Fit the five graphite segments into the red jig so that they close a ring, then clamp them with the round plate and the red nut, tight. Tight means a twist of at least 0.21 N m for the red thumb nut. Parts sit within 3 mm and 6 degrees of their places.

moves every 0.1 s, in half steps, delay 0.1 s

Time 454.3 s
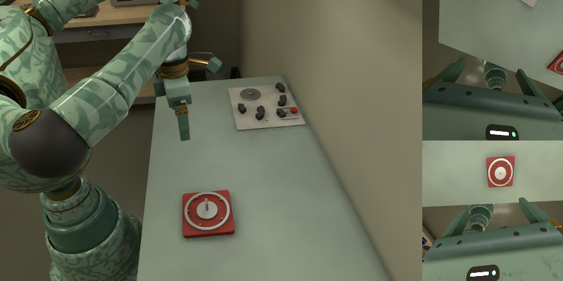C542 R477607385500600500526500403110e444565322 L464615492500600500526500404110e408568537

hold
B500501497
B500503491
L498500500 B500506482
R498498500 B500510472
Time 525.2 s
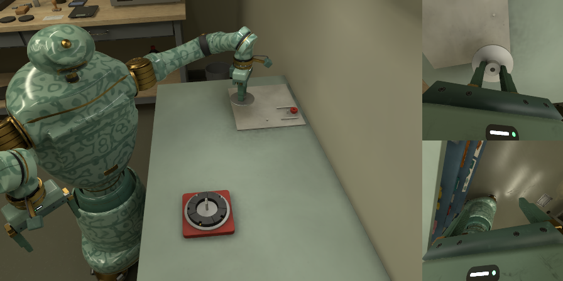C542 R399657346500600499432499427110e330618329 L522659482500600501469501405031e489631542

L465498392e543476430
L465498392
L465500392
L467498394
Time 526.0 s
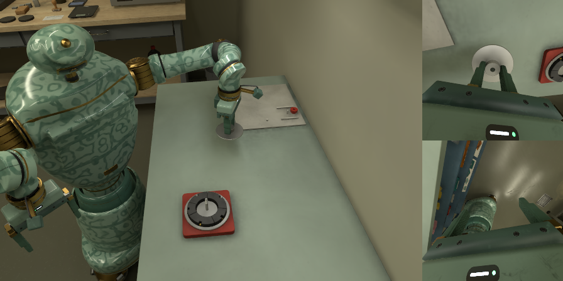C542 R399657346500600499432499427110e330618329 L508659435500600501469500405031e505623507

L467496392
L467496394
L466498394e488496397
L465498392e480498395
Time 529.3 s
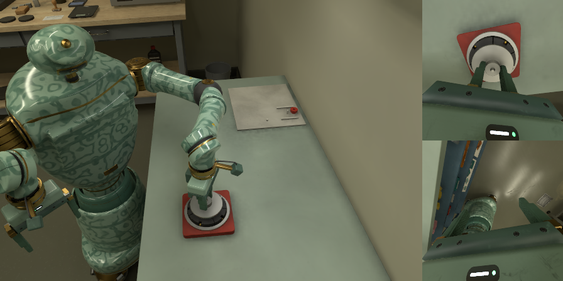C542 R399657346500600500432500427110e330618329 L490673375500600500469500405031e492629446

L498510500
L498506500
hold
hold
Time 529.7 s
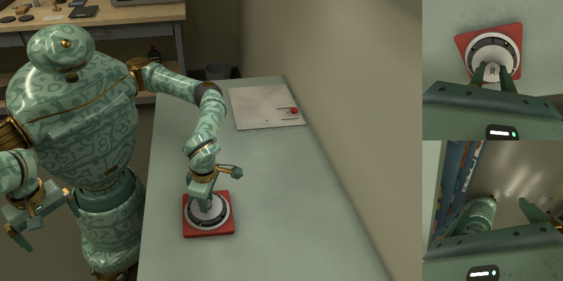C542 R399657346500600499432500427110e330618329 L490676374500600500469500405031e492631446

L498500502500500500516
hold
hold
hold
L500494500
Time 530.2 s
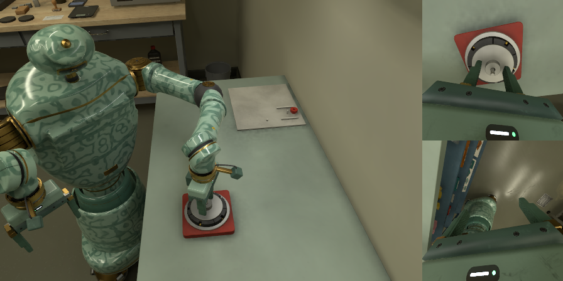C542 R399657346500600500432500427110e330618329 L490676375500600500469500405047e492631446

L500472500498500498500
L502448504498500496500
L518440527500498494500
L536446549500496494500
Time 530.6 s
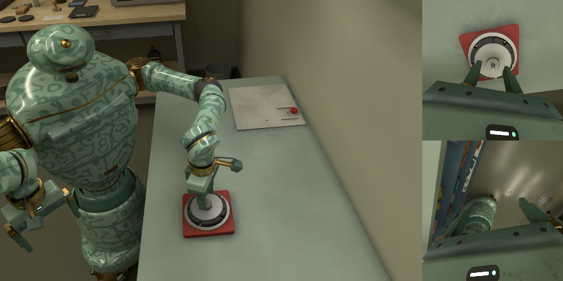C542 R399657346500600500432500427110e330618329 L490668375502600499469500405047e492627447

L552466570500494496500
L561484583500492496500e542498579
L563496587500492496500e539508583
L563498587500492496500e533508586
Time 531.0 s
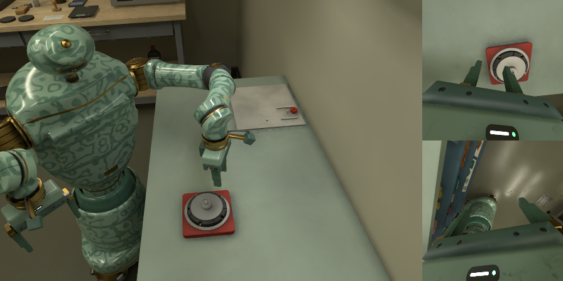C542 R399657346500600500432500427110e330618329 L502662391506600498474500404047e499623460

L563498589500490494500e527506586
L565502589502490494500e521508585
L565500589502492496500e514508581
L565500589500492496500
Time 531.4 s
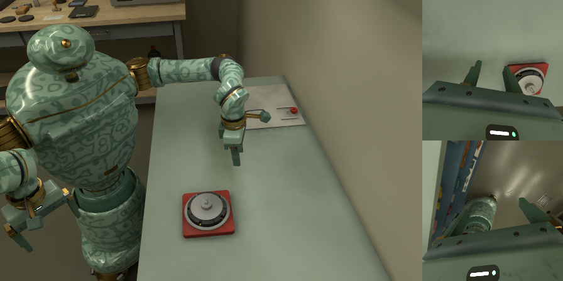C542 R399657346500600500432500427110e330618329 L516662410510599498480500402047e506625479

L563500589500492494500
L563500587500490494500
L563498585500490496500
L563498587500492496500
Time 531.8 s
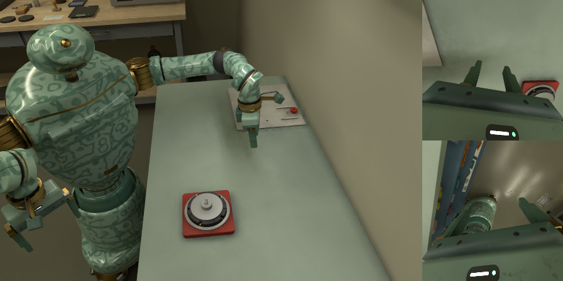C542 R399657346500600500432500427110e330618329 L530662429514599498487500401047e507627496

L563500589500492496500
L563500587500492498500
L563500587500492500500
L563498587500490500500
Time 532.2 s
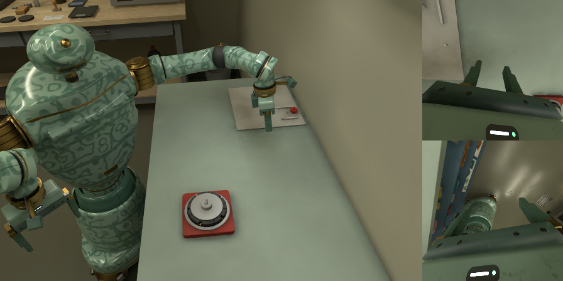C542 R399657346500600500432500427110e330618329 L544662448516599498493499400047e505629510

L561498587502490500500
L561500587502492498500
L563500585500492498500
L563498587500490500500
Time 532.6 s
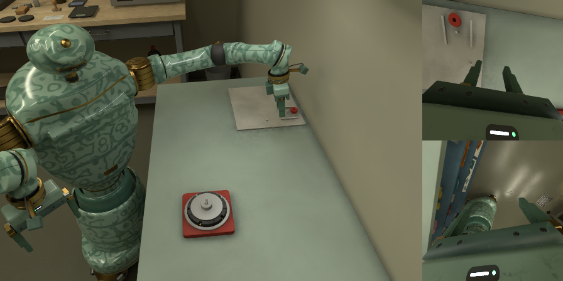C542 R399657346500600500432500427110e330618329 L558663467516599500499500400047e503630518

L563502587500490500500
L561508583502492498500
L554522576502492498500
L545534561500494498500
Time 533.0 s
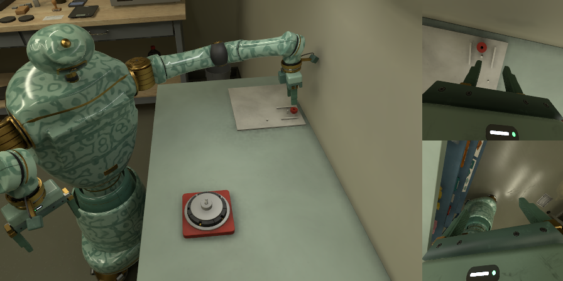C542 R399657346500600499432500427110e330618329 L571664486515599501506500400047e502631519

L529536536500496498500
L513532515
L502520504502498498500
L500508500
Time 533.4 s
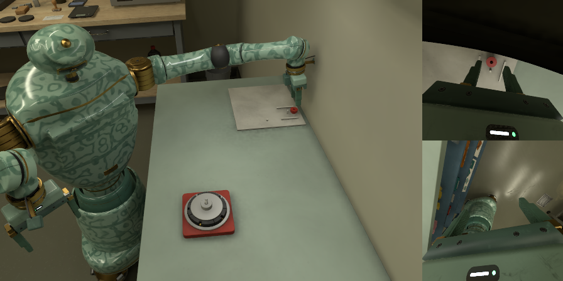C542 R399657346500600500432500427110e330618329 L577672493515599501509500400047e503633519

hold
hold
hold
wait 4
L500516500500500500495
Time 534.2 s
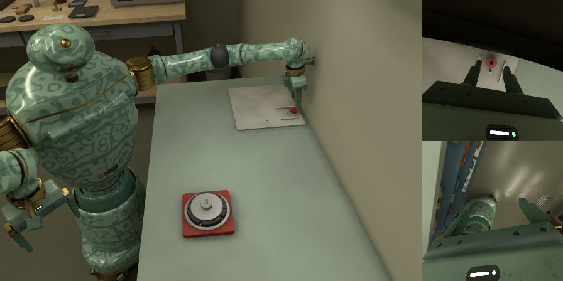C542 R399657346500600499432500427110e330618329 L577672493516599502509500400047e503634519

L498534500
L498542502
L498540502
L500530502
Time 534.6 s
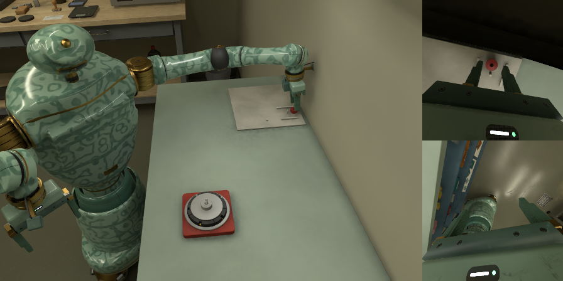C542 R399657346500600499432500427110e330618329 L577678493516599502509500400042e502636520

L500520500
L498510500
hold
hold
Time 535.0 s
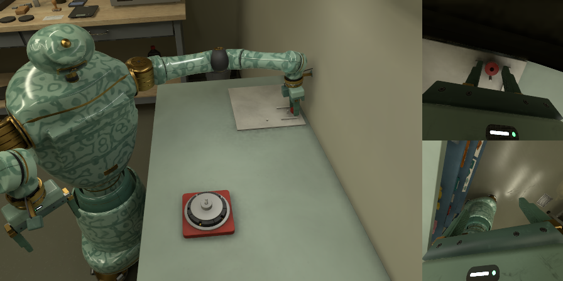C542 R399657346500600499432500427110e330618329 L577684493516599502509500400042e502637521

hold
L500498500500500500475
hold
hold
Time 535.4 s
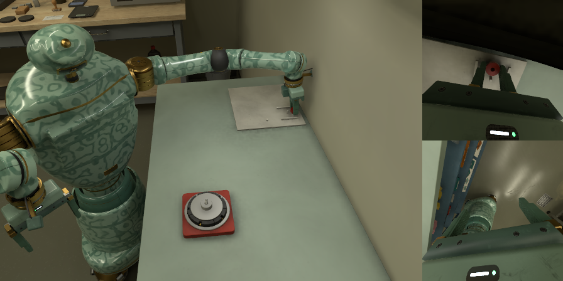C542 R399657346500600499432500427110e330618329 L577683493516599502509500400029e502637521

hold
L500484502
L498456502
L493428493
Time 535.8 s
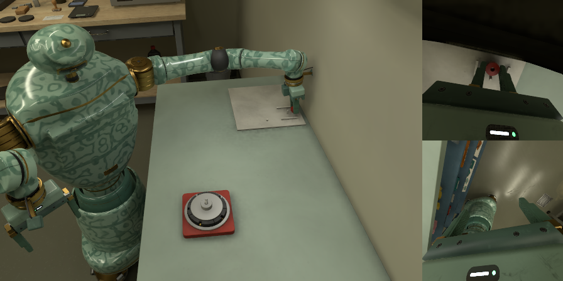C542 R399657346500600499432500427110e330618329 L577681493516599502509500400029e502637521

L484412481
L469416462500500500500
L453432440
L442456424
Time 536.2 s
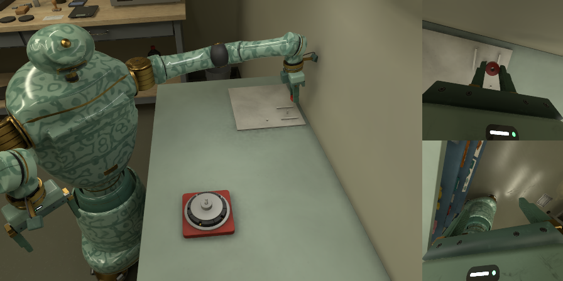C542 R399657346500600499432500427110e330618329 L572664487516599501509500400029e502632520

L437478415
L435494413
L433498409
L431500409
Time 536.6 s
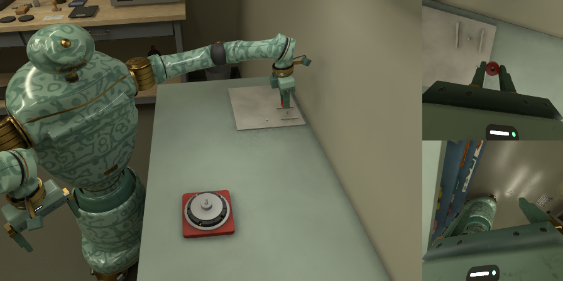C542 R399657346500600499432500427110e330618329 L559659469517599502509500400029e503630518

L431500411
L433500411
L433500409
L433500411
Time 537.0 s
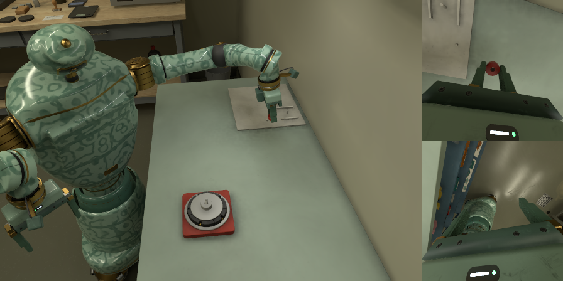C542 R399657346500600499432500427110e330618329 L545659449516599501509500400029e505628511

L433500411
L433500411
L433498411
L433498413
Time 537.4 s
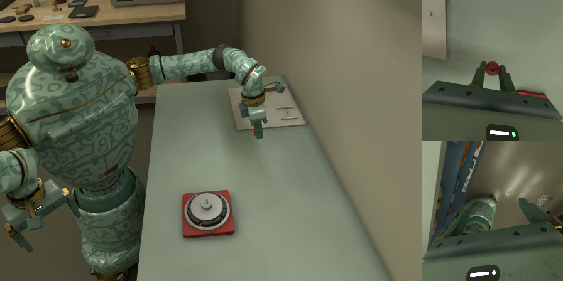C542 R399657346500600499432500427110e330618329 L530659429516599502509500400029e506625499

L435498413
L435498413e492490420
L435500413e487494415
L435500413
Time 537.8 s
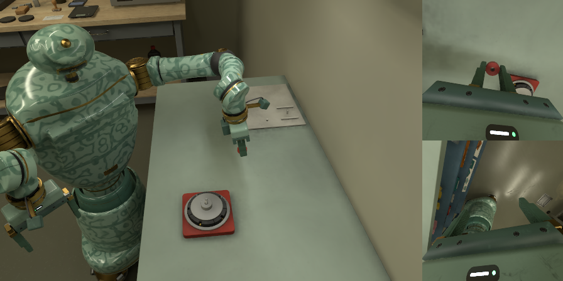C542 R399657346500600499432499427110e330618329 L516659410516599502509500400029e505621482

L435498415
L433498413
L435500413
L437502415e457500415
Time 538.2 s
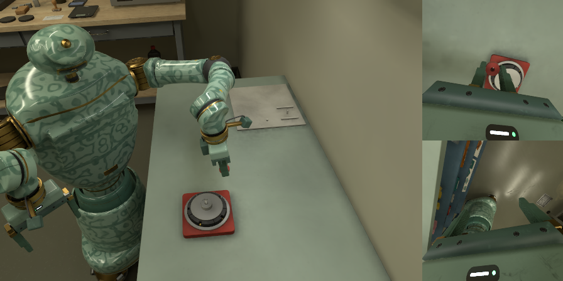C542 R399657346500600499432499427110e330618329 L502660391516599502509500400029e500618463

L442506422e456508421
L455514441
L475522466
L491522485
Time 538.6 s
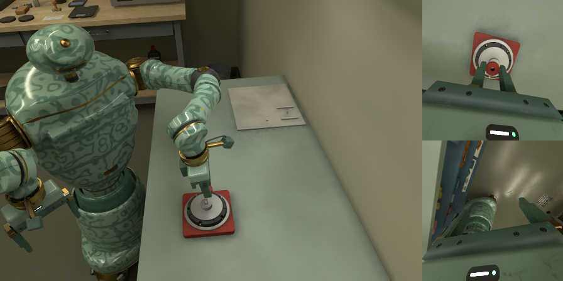C542 R399657346500600499432500427110e330618329 L491662375516599502509500400029e490619447

L498510496
L498502500
hold
hold
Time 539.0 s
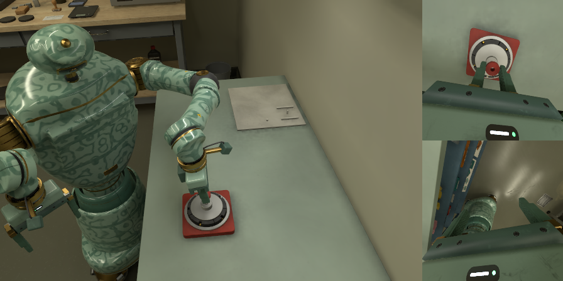C542 R399657346500600499432500427110e330618329 L490664374516599501509499400029e490621445

hold
L500498502
hold
L500498504
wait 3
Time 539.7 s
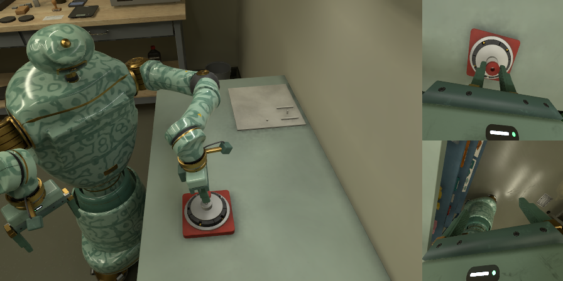C542 R399657346500600500432500427110e330618329 L490664375516599501509500400029e490621445

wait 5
L500502502
L500508502
L500510502
L500510500
L500510500
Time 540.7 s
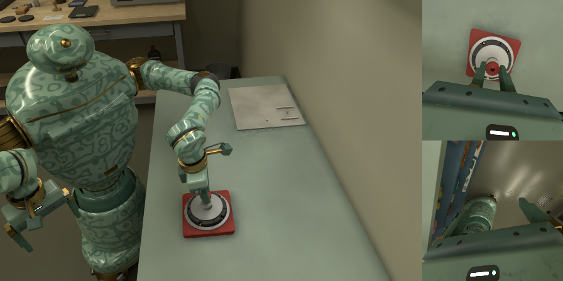C542 R399657346500600500432500427110e330618329 L490666375516599501509500400029e490622445

L498512502
L498514502
L500512500
L500508500
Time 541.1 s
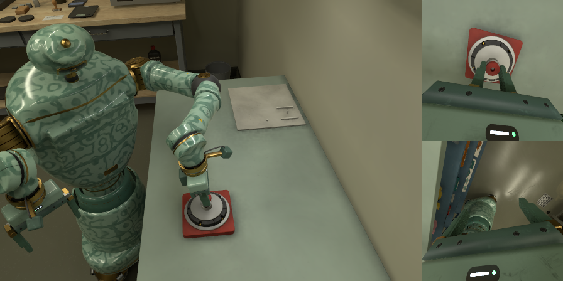C542 R399657346500600499432500427110e330618329 L490669375516599501509499400029e491623446

hold
hold
L500504502500500500514
L500504502500500500509
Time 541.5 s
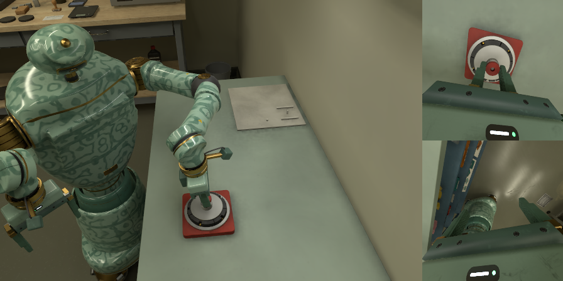C542 R399657346500600499432500427110e330618329 L490669375516599501509499400029e491624445

L500504502
hold
L498498500500500502500
L498498500501500510500
